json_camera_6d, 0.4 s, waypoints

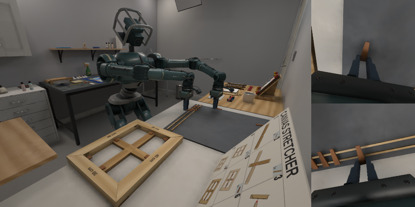R 201 30 967, 0 94 35, -57 29 -77, 18. L 417 22 1020, 0 94 35, -65 27 -71, 18. Base. Camera 422, 0 -94 -35
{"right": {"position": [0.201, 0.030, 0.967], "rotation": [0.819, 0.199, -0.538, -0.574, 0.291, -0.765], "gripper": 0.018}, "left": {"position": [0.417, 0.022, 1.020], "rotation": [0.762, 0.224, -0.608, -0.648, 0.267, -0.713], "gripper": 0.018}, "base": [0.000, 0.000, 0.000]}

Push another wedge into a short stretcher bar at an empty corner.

{"right": {"position": [0.120, 0.022, 0.896], "rotation": [0.979, 0.054, -0.196, -0.202, 0.372, -0.906], "gripper": 0.000}, "left": {"position": [0.336, -0.005, 0.973], "rotation": [0.771, 0.222, -0.597, -0.636, 0.220, -0.740], "gripper": 0.000}, "base": [0.000, 0.000, 0.000]}
